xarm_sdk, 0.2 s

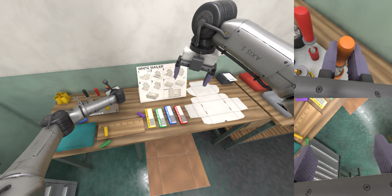R 582 19 491, 0 0 -100, 0 -100 0, 94. L 621 532 167, 34 87 -36, 93 -36 0, 21. Camera 230 33 741, 59 27 -76, 42 -91 0
right.set_servo_cartesian([581.9, 19.0, 491.5, -180.0, 0.0, 0.0])
right.set_gripper_position(850)
left.set_servo_cartesian([621.4, 532.1, 166.5, 180.0, -68.9, 69.0])
left.set_gripper_position(188)

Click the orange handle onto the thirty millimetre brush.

right.set_servo_cartesian([581.9, 19.0, 491.2, -180.0, 0.0, 0.0])
left.set_servo_cartesian([621.4, 532.1, 163.2, 180.0, -68.9, 68.9])
left.set_gripper_position(98)
